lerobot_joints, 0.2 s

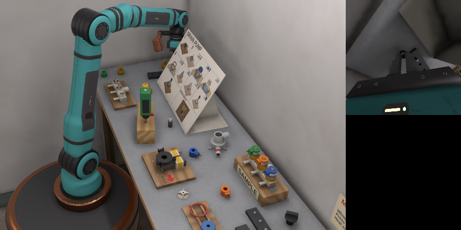R joints -3 10 100 -6 80 -116, 700 10 52, -17 -12 -98, -84 -50 21, 13. Camera -685 -1194 1112, 60 53 -60, 67 -74 2
{"j1.pos": -3.1, "j2.pos": 9.5, "j3.pos": 100.4, "j4.pos": -6.4, "j5.pos": 80.1, "j6.pos": -116.3, "grip.pos": 12}

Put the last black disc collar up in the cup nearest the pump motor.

{"j1.pos": -6.9, "j2.pos": 4.0, "j3.pos": 101.8, "j4.pos": -9.4, "j5.pos": 81.7, "j6.pos": -121.2, "grip.pos": 0}
